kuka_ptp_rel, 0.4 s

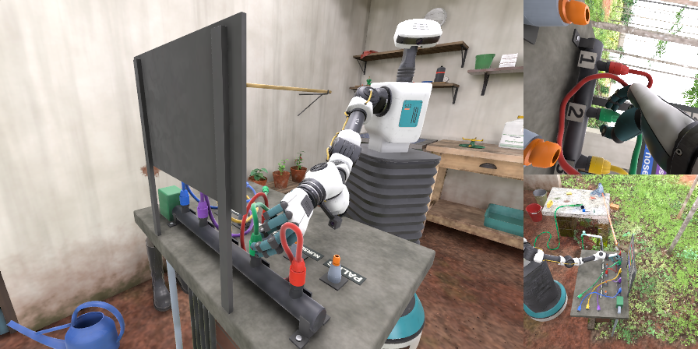R joints 47 32 34 -41 -26 4, 602 -702 94, 1 -88 -48, 99 -6 14, 34, tips 15 22 124, 24 72 125, 7 71 125, -10 40 66, -21 39 59. Torso joints 337. Base. Camera 1010 -754 358, -95 13 -29, 13 99 2

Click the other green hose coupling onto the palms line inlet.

PTP_REL {A1 -6.90, A2 -2.00, A3 19.11, A4 7.72, A5 -14.03, A6 -6.97}
GRIP(46.0)
SET_thumb({thumb_x 0.0, thumb_y -5.7, thumb_z -0.2})
SET_index({index_x 0.1, index_y 5.8, index_z 0.0})
SET_middle({middle_x 0.0, middle_y 6.0, middle_z 0.0})
